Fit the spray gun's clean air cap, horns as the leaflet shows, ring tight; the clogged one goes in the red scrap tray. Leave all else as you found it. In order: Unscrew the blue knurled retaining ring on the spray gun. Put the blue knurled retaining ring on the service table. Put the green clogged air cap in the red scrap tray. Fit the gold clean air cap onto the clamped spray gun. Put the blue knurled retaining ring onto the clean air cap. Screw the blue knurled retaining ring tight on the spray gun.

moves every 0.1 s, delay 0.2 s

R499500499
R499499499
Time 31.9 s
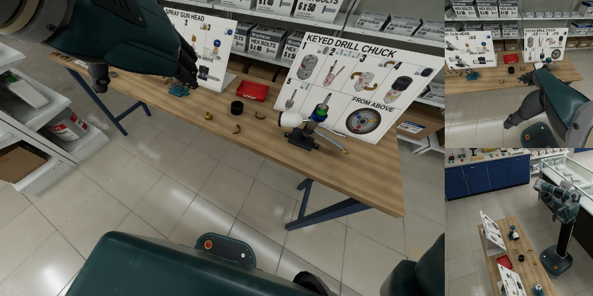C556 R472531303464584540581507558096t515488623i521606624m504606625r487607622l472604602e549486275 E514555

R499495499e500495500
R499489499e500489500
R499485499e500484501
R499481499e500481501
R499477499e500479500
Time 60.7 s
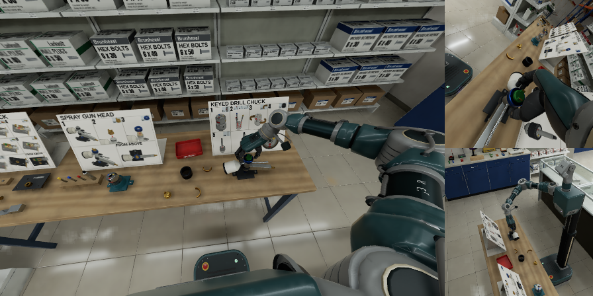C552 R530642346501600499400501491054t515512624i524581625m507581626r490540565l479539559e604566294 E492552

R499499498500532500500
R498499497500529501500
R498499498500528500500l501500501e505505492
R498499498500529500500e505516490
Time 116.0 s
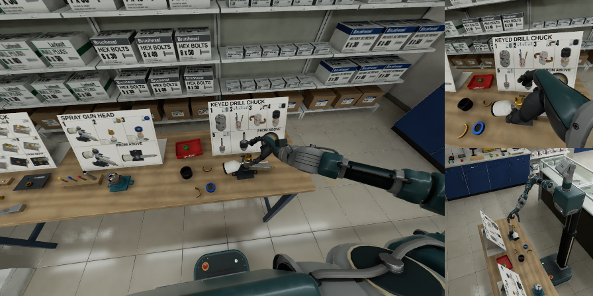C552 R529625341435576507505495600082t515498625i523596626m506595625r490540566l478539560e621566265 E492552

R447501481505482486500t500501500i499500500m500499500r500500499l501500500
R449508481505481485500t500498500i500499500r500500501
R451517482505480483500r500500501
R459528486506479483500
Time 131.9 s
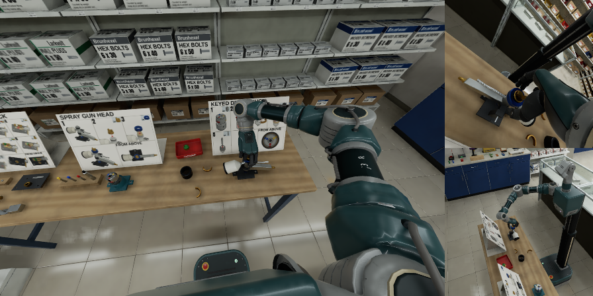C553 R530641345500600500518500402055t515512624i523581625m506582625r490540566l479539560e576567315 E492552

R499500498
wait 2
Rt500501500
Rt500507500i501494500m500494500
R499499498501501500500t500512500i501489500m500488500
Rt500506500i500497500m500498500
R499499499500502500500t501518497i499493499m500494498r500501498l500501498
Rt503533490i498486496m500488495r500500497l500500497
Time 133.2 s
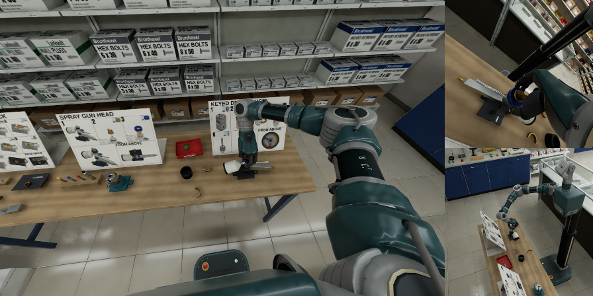C553 R530641345500600500515500401038t514521624i524574625m506574624r490540564l479539557e576567315 E492552

R500499497500539500500t505541484i497478494m499481494r500500497l500500498
R499499497500548500500t505539486i498480495m500483495l500500498
R499499497500553501500t505535487i498482495m501485495r500501497l500500498e535501477
R499499497500555501500t504531490i498484496m501487496l500501498
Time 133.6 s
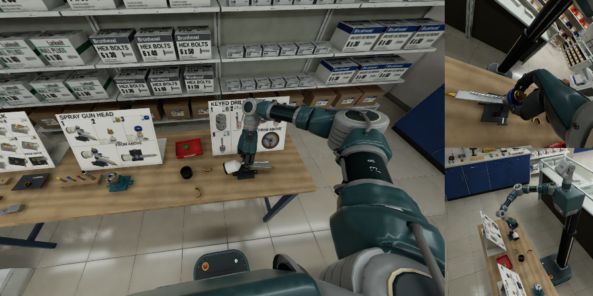C553 R530641345501600501475501403037t514521624i524573625m505573624r490540560l479540554e583567312 E492552

R499499497500556500500t504528492i498487497m500489497
R499499497500556500500t504526493i498488497m500490497r499501499l500501499e535494468
R499499497500554501500t504524494i498489498l500501499
R498499497500547501500t504523494m500491497r500501499e523489475
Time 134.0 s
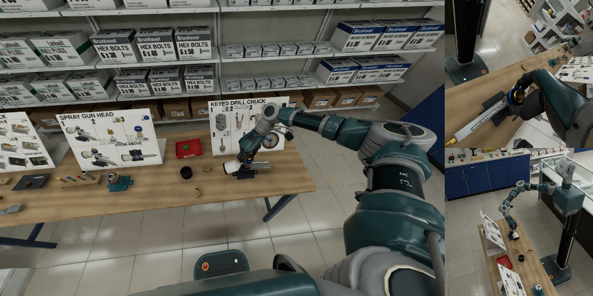C553 R530641345501600501418501443037t514520624i524573625m506573625r490541557l479540552e598567300 E492552

R498499497500539501500t505528492i498486497m500488497r500502499
R498499498500534500500t506534489i498483496m500485495e510486489
R498499497500532500500t506537487i498481495m500483494
R498499497500530500500t506537487
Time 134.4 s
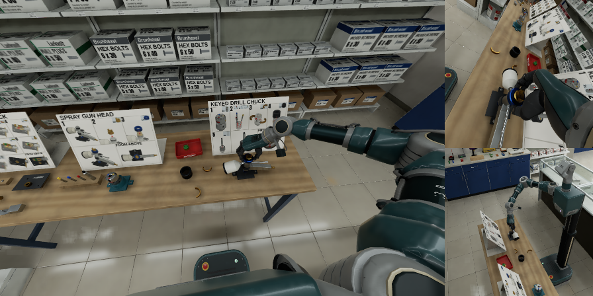C552 R530641346500600500402500520038t513520624i524573625m506573625r490542556l478542551e608563290 E492552

R497499496500528500500i497481495e506508490
R497499496500528500500t507536487i497482495e506517489
R497499497500532500500t507534488m499484495e503523491
R497499497500537500500t508533490i498483496m499485496e500527494
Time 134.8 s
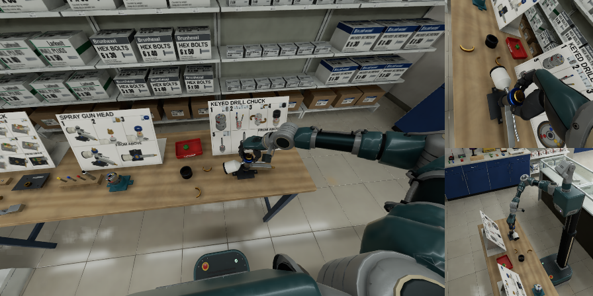C553 R530641346501600500421501561037t513521624i524573625m506573625r490543556l478542551e611561287 E492552

R498498497501540500500t507532490i498484496e495527499
R498499498501546499500t507531490
R497499498500552500500t505529491m501486495
R497499499500551500500t504527492i498484496m501487496
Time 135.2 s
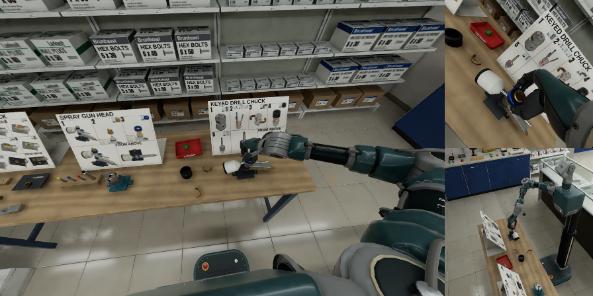C553 R530641345500600500463500593037t515521624i524574625m505574625r490543556l478542551e611571284 E492552

R497499499500545499500e471520525
R497498499500535499500t503527492i498485496m500488496e475511522
R498498499500525499500
R498498499500514500500
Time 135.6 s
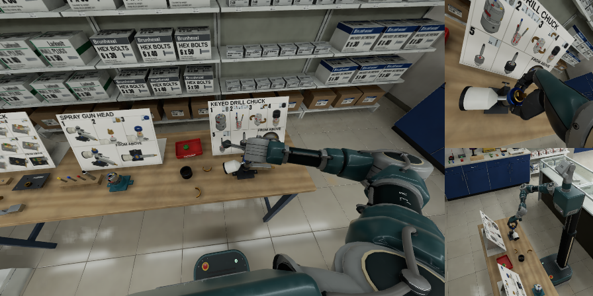C552 R530641345500600500534500594037t516521624i524574625m506573625r490543556l478542551e600582294 E492552

Rt504529491i497484496m500487496
Rt504531490i497483496m500486495
hold
Rm500485495
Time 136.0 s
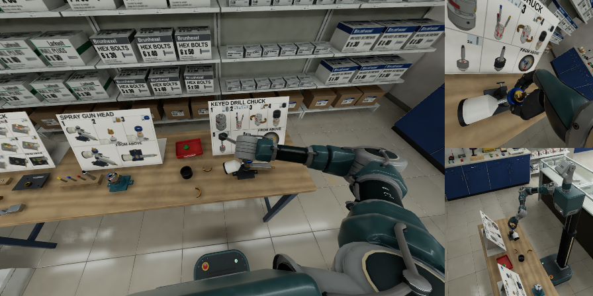C552 R530641345500600500555500583038t515521624i524574625m506573625r490543556l478542551e595584298 E492552

hold
Rt502516496i499491498m500492498
Rt500501500i500499500m500499500
R498499499500499500500t500499500i500501500m500501500
Rt500499500i500502500m500502500
R499499498500494500500t500499500i500502500m500502500e505494498
R499499498500487500500t500498500i500502500m500502500
R499499498500477500500t500492500i500507500m500507500r500498503l500499503
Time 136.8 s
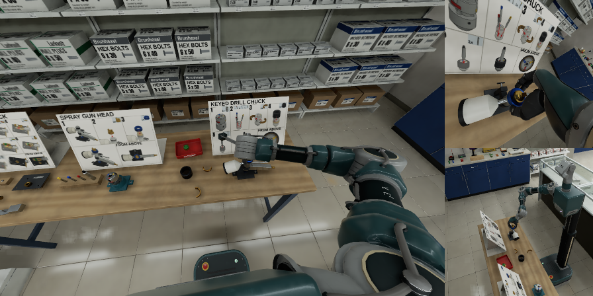C552 R530641346500600500554500584042t515519624i524576625m506576625r490543556l478542551e595584298 E492552

R500499499501466500500t500494500i500505500m501508500r500497504
R500500498501456500500i500502500m501505500r500498506l501498506e529478475
R500500498500449500500m500499500
R499499498500450501500l500500503
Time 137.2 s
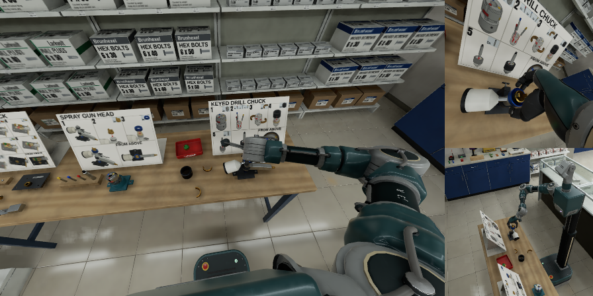C552 R530641346500600500523500597054t515513624i524582625m506582625r490541559l478541553e602579293 E492552

R499499499500456501500m500498500r500500502l500500502e516478485
R500499499500461501500r500500502l500500502
R500499500500465501500r500500502e503484499
R500500499500469501500r500500502e499482505
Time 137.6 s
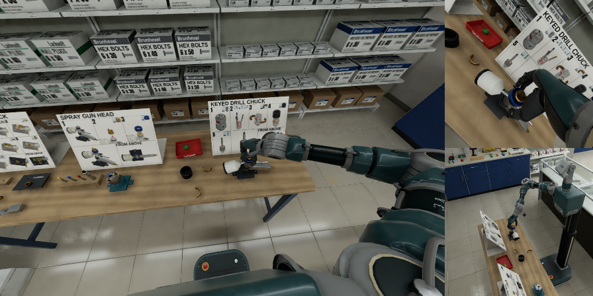C552 R530641345501600500453501588054t515512624i524581625m506582625r490540563l478540558e611570285 E492552

R500499499501471501500
R500499500501472500500
R499500499500470500500
R499500499500467500500
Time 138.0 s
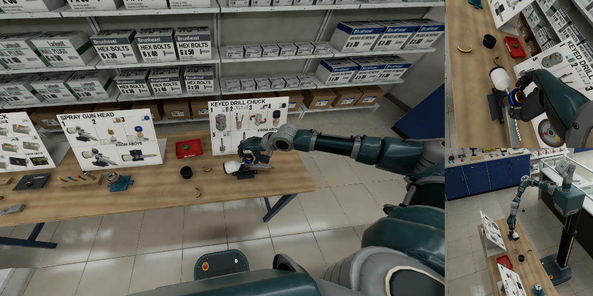C552 R530641345500600500420500560054t515512624i524581625m506582625r490540565l478539559e611563286 E492552

R499500499500466500500e489506514
R498499499500461500500
R498499498500452500500
R499500498500446500500e470509530
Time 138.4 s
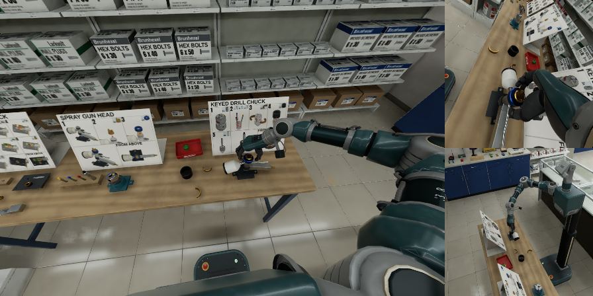C552 R530642346500600500401500512054t515512624i524581625m506582625r490540566l478539559e608565291 E492552

R499500499500445500500
R499499499500445500500e460503534
R499499498500445499500
R499499499500447499500
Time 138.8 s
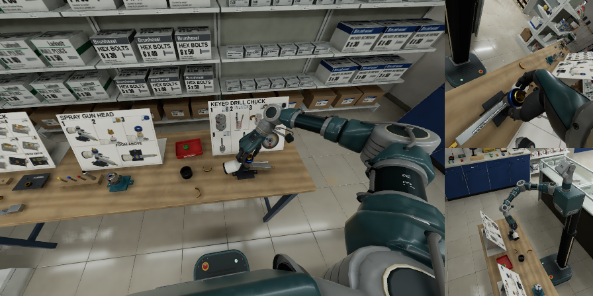C552 R530641345499600501420500439054t515512624i524581625m506582625r490540566l478539559e596568303 E492552

R500500499500451499500e466499520
R500500499500460498500
R500499499501470498500
R500500498501481499500
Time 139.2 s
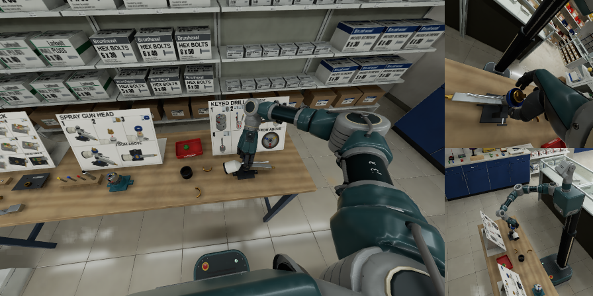C553 R530641345498600500487500401054t515512624i524581625m506582625r490540566l478539559e581568313 E492552

R500499499500491499500
hold
R499500499
hold
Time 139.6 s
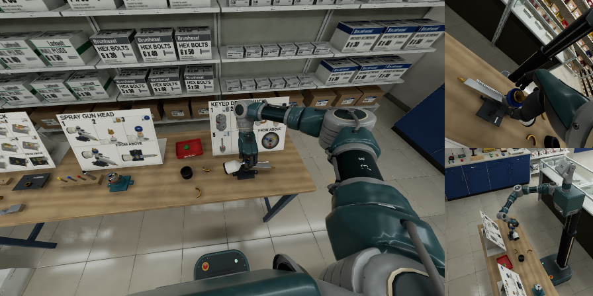C553 R530641345499600500517500401054t515512624i524581625m506582625r490540566l478539559e576568315 E492552

hold
R500499499501501500500t500503500i500497500m500497500
Rt500508500i500492500m500492500
R499499499500502500500t500501500i500499500m500498500
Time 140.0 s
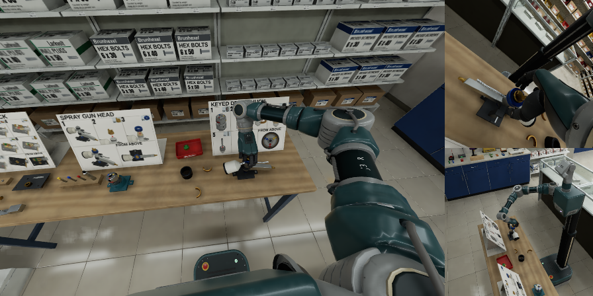C553 R530641345500600500518500402054t515512624i524581625m506582625r490540566l478539559e576568315 E492552

Rt501512499i499495500m500495499r500500499l501500499
R499500498500501500500t502527494i499487498m500488497r500500497l501500498
R499500498500502500500t504540486i498479495m499480494l501500497
R499499497500509500500t504541484i498479494m499482493r500500497
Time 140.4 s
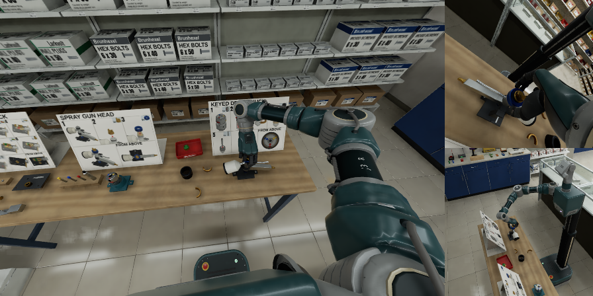C553 R530641345500600500516500401044t515517624i524577626m506577625r490540566l479539559e576568315 E492552

R499499497500517500500t505543483i497478494m499480493r500500497l500500498e507500497
R499499497500528500500r500500497l500500498
R499499497500539500500t505542483r500500497l500500498
R499499497500548500500t504539485i498480494m500483494r500501497l500501498e529501483
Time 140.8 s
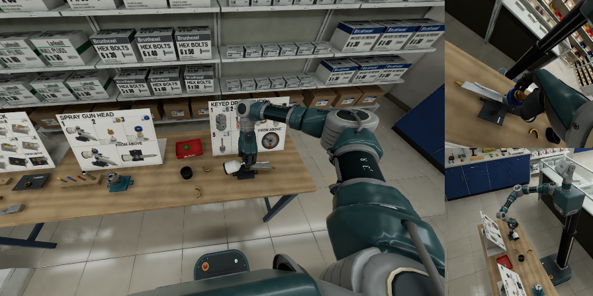C553 R530641345500600500503500400037t515521624i524573625m506573624r490540562l479540556e578568314 E492552

R499499497500553500500t504534488i498483495m500485495l500501498
R499499497500555500500t503530490i499485496m500487496r500501498l500501498
R499499498500556501500t503528492i499487497m500488497r500501498l500501498e538498468
R499499498500556501500t503527493m501489497
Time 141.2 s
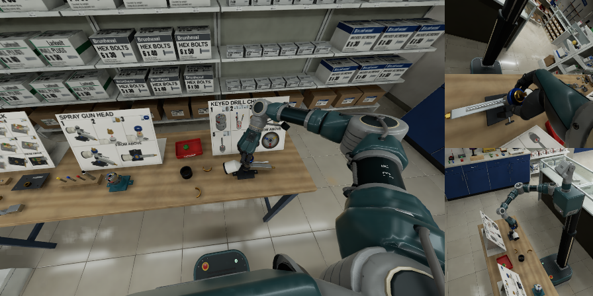C553 R530641345501600501440501420037t514520624i524573625m505573625r490541558l479540553e590568307 E492552

R498499498500555501500t504526493i498488498r499501499l500501499
R498499498500547501500r499501499e523486476
R499499498501538500500t505527493
R498499498501534500500t505531491i498485497m499486496
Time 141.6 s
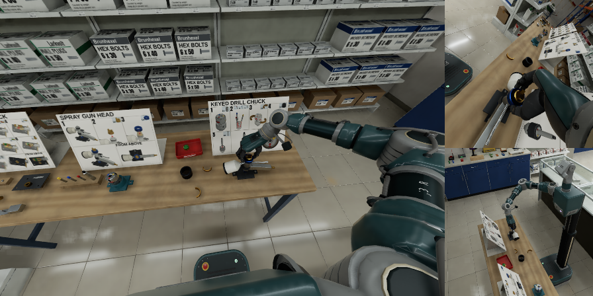C552 R530641346501600500400501491038t514520624i524573625m507573625r490542556l478542551e605566294 E492552

R498499497500532500500t505532490i498484496m499485495r500501500
R498499497500530501500
R498499497500529501500e505506491
R497499496500529500500e505515490
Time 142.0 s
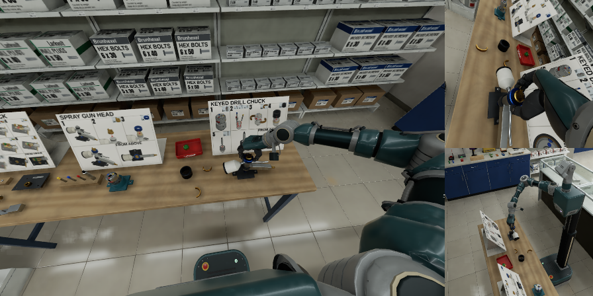C552 R530641346501600500410501543038t514520624i524573626m506573625r490543556l478542551e610561288 E492552

R497499497500532499500e502523492
R497499497500536500500e499527494
R498499497500540500500
R498499498500547500500
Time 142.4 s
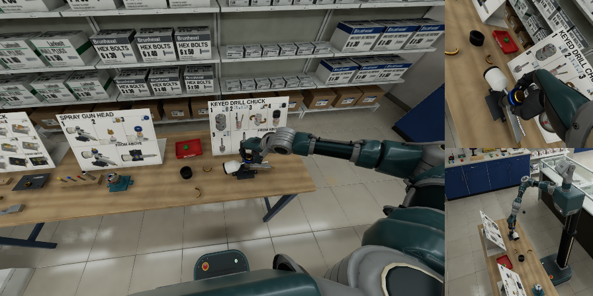C553 R530641345501600500437501578038t514520624i524573625m506573625r490543556l478542551e612567284 E492552

R498499498501552499500t505530491m500485495
R498499498501550499500
R498499499500545500500
R498499499500536500500e476514520
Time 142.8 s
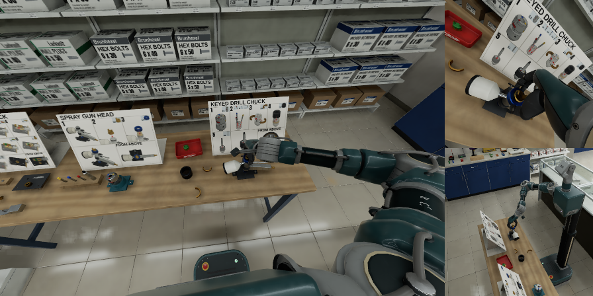C552 R530642346500600500500500600038t515521624i524574626m506573625r490543556l478542551e606577289 E492552

R498498498500526499500
R498498498500514499500
hold
Rt503531490i497483496
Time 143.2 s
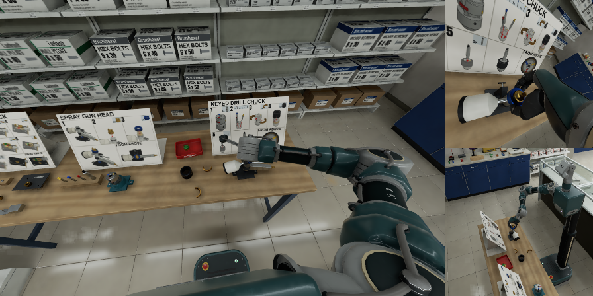C552 R530641345500600500552500585038t516521624i524574626m506573625r490543556l478542551e596584297 E492552

hold
Rt502524494i498487497m500489497
Rt501508499i500495499m500496499
R498499499500499500500t500499500i501500500m500501500
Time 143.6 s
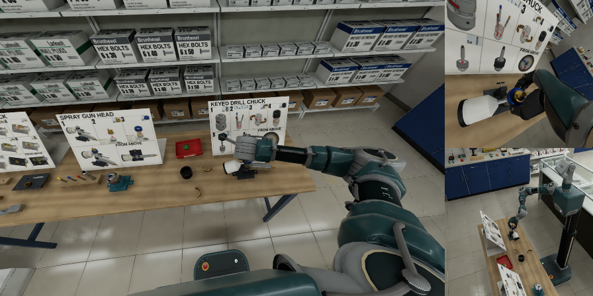C553 R530641345500600500555500583038t516521624i524574626m506573625r490543556l478542551e595585297 E492552

R498499499500498500500t500499500i500501500m500501500
R499499499500497500500t500498500i500501500m500501500
R499499499500491500500t500498500i500502500m500502500
R499499499500483500500t500494500i500505500m500505500r500499501l500499501
R499499498500471500500t500493500i500506500m501508500r500500503l500500503
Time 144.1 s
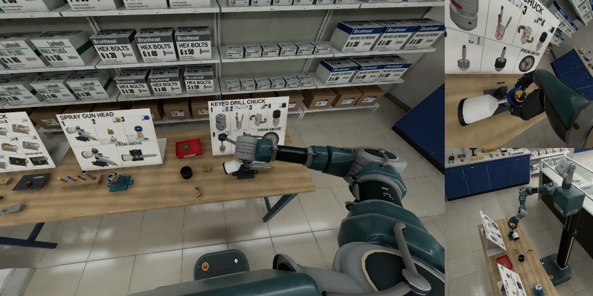C552 R530641346500600500553500585042t516518624i524576626m506576625r490543556l478542551e595584298 E492552

R499499498500460500500t500495500i500504500r500499504l500499504e528480478
R500499498500452500500t500498500i500501500m500501500l501498506
R500500498500449501500r500497504
R499500498500453501500t500501500m500498500r500498504l500500502e519476482
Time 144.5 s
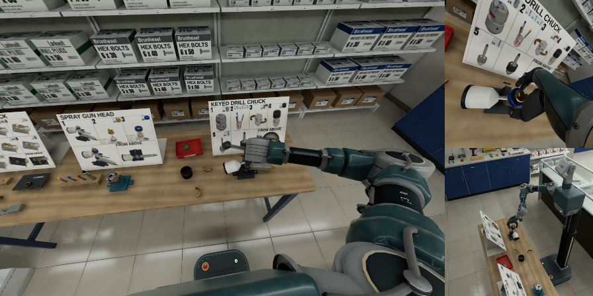C552 R530641345500600500523500597054t516512624i524581626m506582625r490542558l478542553e604579291 E492552

R499499499500460501500l500500502
R499499500500463501500r500500502
R499499499500466501500r500500502e502482502
R500499499500470501500e499479507
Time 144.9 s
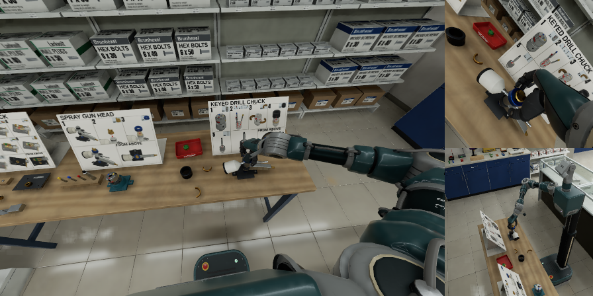C552 R530642345501600500448501585054t516512624i524582626m506582625r490540564l478540558e611570285 E492552

R500499500500471501500
R500500500500470500500l501499500
R499500499500468500500
R498499498500466500500
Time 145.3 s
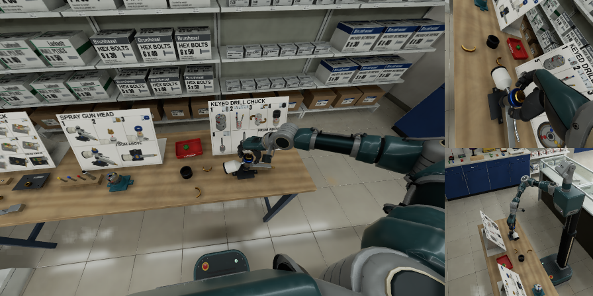C552 R530641346500600500414501551054t516512624i524582626m506581625r490540565l478540559e611563287 E492552

R499499498500463501500
R499499499500456500500e480510522
R499500499500449500500
R498500499500445500500e465505534
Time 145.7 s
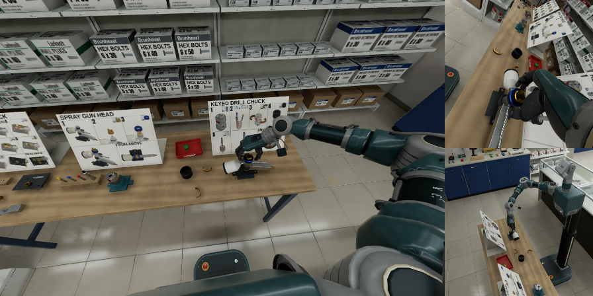C552 R530641346500600500400500502054t516512624i524581626m506581625r490540566l479539559e607566292 E492552

R498500499500444500500
R499499499500445499500
R500500498500446499500e461499527
R500499498500450499500
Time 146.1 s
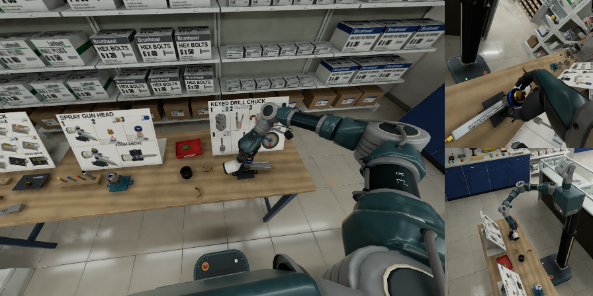C552 R530641345499600501422500438054t516512624i524581626m506581625r490540566l479539559e593569305 E492552

R500499499501456499500
R500500499501465499500
R500500499500476498500
R500500499500488499500
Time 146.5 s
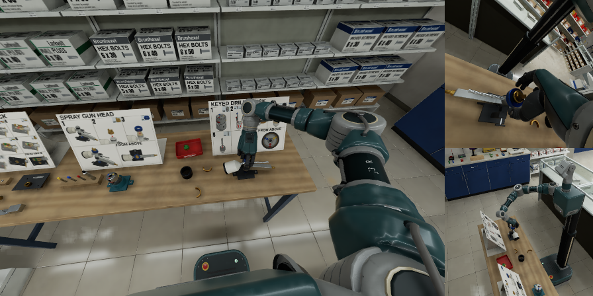C553 R530641345499600500495500400054t516512624i524581626m506581625r490540566l479539559e580569313 E492552

hold
hold
R499499499
Rt499503500i500497500m500497500
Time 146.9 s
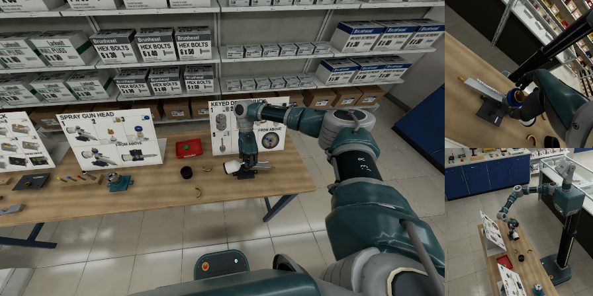C553 R530641345499600500518500402054t516512624i524581626m506581625r490540566l479539559e577568315 E492552

Rt499509500i500491500m500491500
R499499499500501499500t500502500i500499500m500499500
Rt501513498i499494499m500494499r500501499l500501499
R499500498500501500500t502527493i498488497m500488496r500500497l500500498
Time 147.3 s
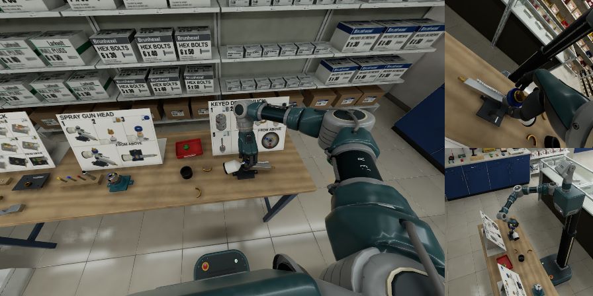C553 R530641345500600500518500402047t515516625i524578626m506578625r490540566l479539559e576568315 E492552

R499500498500502500500t504541485i498479495m499480493r500500497l501500497
R500499497500503500500t504541484i498479494m499482493r500500497l501500497
R500499497500509500500t505542483i498478494m499480493r500500497e503499499
R499499497500518500500r500500497l500500498
